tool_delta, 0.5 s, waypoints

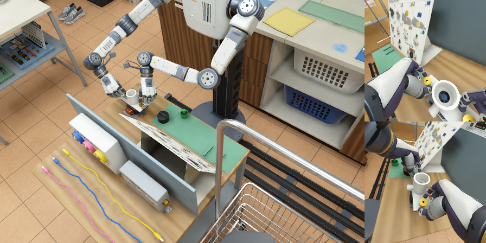R -389 1063 1014, 39 91 14, 35 -1 -94, 18, tips 15 24 124, 15 69 125, 6 43 74, -10 40 66, -22 39 59. L -293 1062 938, -38 91 -17, -41 0 91, 18, tips 15 -24 124, 15 -70 125, 7 -43 74, -10 -40 66, -21 -39 60. Base. Camera 1146, -7 79 61, 100 8 0

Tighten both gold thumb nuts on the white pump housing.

R499500501500500500495t500504500i500497500m500500500r500500500l500500500 L500500500500500500494t500495500i500504500m500500500r500499500l500499499
